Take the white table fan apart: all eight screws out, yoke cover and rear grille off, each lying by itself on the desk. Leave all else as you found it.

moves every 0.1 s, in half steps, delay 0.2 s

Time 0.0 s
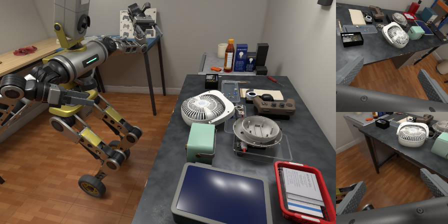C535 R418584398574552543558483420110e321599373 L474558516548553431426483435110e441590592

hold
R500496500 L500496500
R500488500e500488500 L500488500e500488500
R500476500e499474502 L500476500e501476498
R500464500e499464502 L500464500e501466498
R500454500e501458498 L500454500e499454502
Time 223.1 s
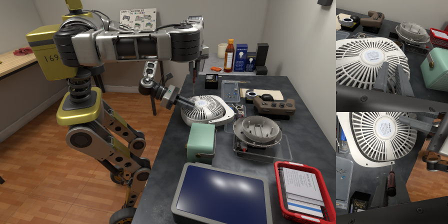C535 R521592445497600499404497471014e506535375 L517610412589539475472500404015e473564493

R502512501
R503508500
R501508498
R500512497
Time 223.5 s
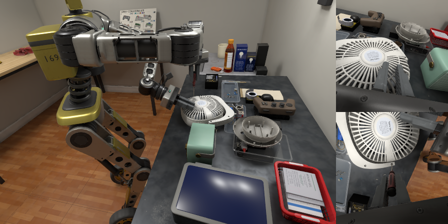C535 R521596445497600499404497471014e506537375 L517610412589539475472500404015e473564493

hold
hold
R500512497502452501500
R498512496502402501500
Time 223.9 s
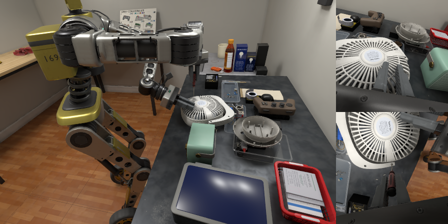C535 R521596445498600500404498471014e506537375 L517610412589539475472500404015e473564493

R497512498502380501500
R498512496500378503500
R500512497500376503500
R500512497500376503500
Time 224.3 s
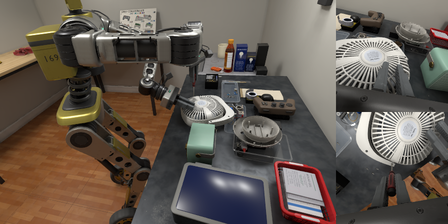C535 R520596445498600500444499417014e506537374 L517610412589539475472500404015e473564493

R500512497502378501500
R501512496503378502500
R501512496503376502500
R500512497502376501500
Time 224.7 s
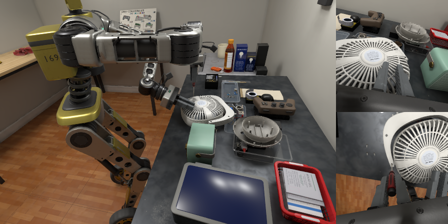C535 R520596445499600499530500404014e506537375 L517610412589539475472500404015e473564493

R501512498502378501500
R501512498500378503500
R501512498500376503500
R501512498503376502500
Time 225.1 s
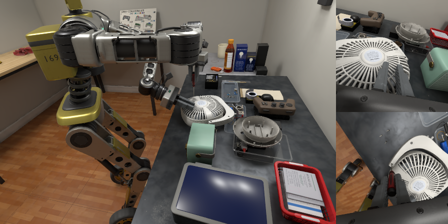C535 R521596444499600500593501463014e506537374 L517610412589539475472500404015e473564493

R501512498502378504500
R501512498502378504500
R500512500502376501500
R500512500502376501500
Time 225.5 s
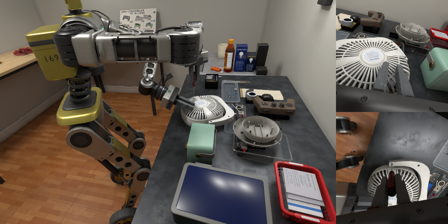C535 R521596444499600500592501540014e506536374 L517610412589539475472500404015e473564493

R500512500500378503500
R500512500502378504500
R500512500502376504500
R500512500503376502500e500496500
